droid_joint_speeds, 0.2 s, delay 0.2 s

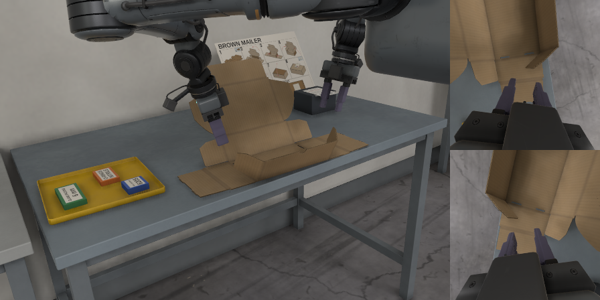R joints 90 51 -105 108 -61 3 34, 464 -196 911, 4 29 -96, 92 36 14, 37. L joints 86 49 -99 106 -64 2 33, 468 183 911, 3 -29 -96, -92 38 -14, 37. Torso joints 422. Base. Camera -378 683 1264, 79 -48 -37, -54 -84 -6

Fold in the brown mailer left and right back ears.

[-0.18, -0.54, -0.01, -1.37, -0.08, 0.93, -0.11, 0.56, 0.00, -0.55, -0.24, -1.40, 0.03, 0.98, -0.24, 0.56, -0.007, 0.000, 0.000, 0.00]
